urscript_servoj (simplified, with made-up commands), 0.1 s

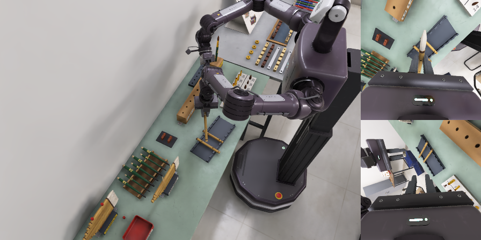R joints 88 37 -98 81 -57 47 119, 498 -40 1040, -31 71 -63, 28 -57 -78, 22. L joints 114 31 -126 106 -64 13 89, 467 157 990, -1 3 -100, -95 -31 0, 12. Torso joints 801. Base. Camera 331 986 2220, 17 -52 -84, -96 -27 -3
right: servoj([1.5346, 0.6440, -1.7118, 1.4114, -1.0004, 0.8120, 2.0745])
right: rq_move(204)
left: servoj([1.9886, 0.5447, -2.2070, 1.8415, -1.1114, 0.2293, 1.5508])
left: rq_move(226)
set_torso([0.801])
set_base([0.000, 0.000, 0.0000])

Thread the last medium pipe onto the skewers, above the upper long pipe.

right: servoj([1.6440, 0.6871, -1.8221, 1.3869, -1.1088, 0.7853, 1.9875])
left: servoj([2.0077, 0.5136, -2.2854, 1.7210, -1.2190, 0.2535, 1.3039])
left: rq_move(254)
set_base([0.000, 0.000, 0.0001])
